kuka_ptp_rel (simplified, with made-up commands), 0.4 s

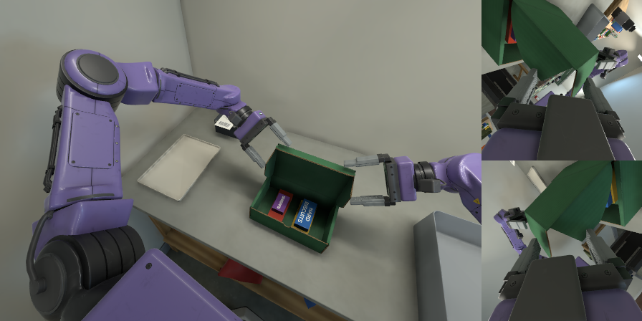R joints 78 34 101 75 -14 -87 66, 532 -16 224, -32 84 -45, -34 -54 -77, 92. L joints 129 46 24 88 35 -83 30, 511 197 224, -14 -88 -45, 44 -46 77, 92. Torso joints 749. Base. Head 34 49. Camera 115 44 663, 55 37 -75, 56 -83 0

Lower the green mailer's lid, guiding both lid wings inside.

R: PTP_REL {A1 0.41, A2 -0.84, A3 -0.51, A4 -0.51, A5 0.02, A6 0.57, A7 -0.16}
R: GRIP(92.0)
L: PTP_REL {A1 -0.46, A2 -0.78, A3 0.58, A4 -0.24, A5 0.28, A6 0.56, A7 -0.02}
L: GRIP(91.8)
